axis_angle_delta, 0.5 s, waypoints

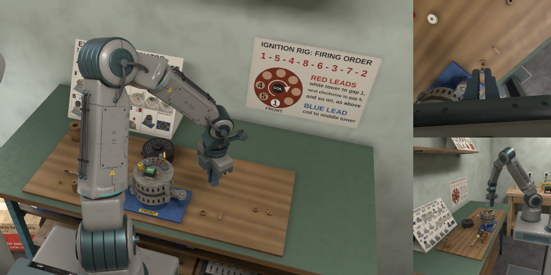R 430 -149 149, 0 0 -100, -66 -75 0, 8. Base. Camera -416 -314 1087, 73 17 -67, 26 -96 4

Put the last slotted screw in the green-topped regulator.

position: -2.8 15.1 6.4; rotation: 0.01 0.00 -1.00 35.1; gripper: 0.0
base: 0.0 0.0 0.0
